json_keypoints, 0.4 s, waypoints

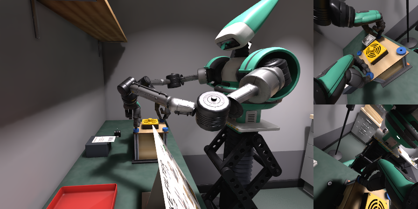R 379 -100 186, 1 -1 -100, -100 1 -1, 4, tips 20 39 124, 24 59 126, 7 57 125, -10 40 66, -21 39 60. L 517 41 192, 0 0 -100, 8 100 0, 8, tips 15 -36 124, 24 -59 125, 7 -59 125, -10 -40 66, -22 -39 60. Base. Camera 473 798 450, -7 -98 -21, -100 7 0
{"right": {"points": [378.4, -99.2, 305.7, 391.2, -100.5, 185.8, 367.1, -100.3, 185.7], "thumb": [20.3, 38.8, 123.8], "index": [24.2, 58.9, 125.8], "middle": [6.9, 56.8, 124.8], "ring": [-9.8, 40.1, 66.3], "little": [-21.2, 39.3, 59.9]}, "left": {"points": [517.1, 40.5, 311.9, 517.9, 54.4, 191.9, 515.5, 26.6, 191.9], "thumb": [15.3, -35.8, 123.8], "index": [23.9, -58.7, 125.0], "middle": [6.6, -58.6, 125.4], "ring": [-9.7, -40.4, 66.1], "little": [-21.7, -39.3, 60.1]}, "base": [0.0, 0.0, 0.000]}

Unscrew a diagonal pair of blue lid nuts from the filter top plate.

{"right": {"points": [380.6, -99.7, 312.8, 394.8, -96.6, 192.6, 364.2, -105.7, 193.0], "thumb": [10.0, 32.1, 124.8], "index": [24.0, 58.4, 125.8], "middle": [5.8, 59.5, 125.9], "ring": [-10.2, 40.3, 66.1], "little": [-20.5, 39.3, 59.9]}, "left": {"points": [517.8, 39.0, 297.8, 522.0, 52.0, 177.8, 511.7, 26.0, 177.9], "thumb": [15.2, -35.1, 124.5], "index": [23.9, -58.4, 125.8], "middle": [6.1, -58.6, 125.6], "ring": [-9.5, -40.3, 66.3], "little": [-21.5, -39.3, 60.0]}, "base": [0.3, -0.2, 0.000]}
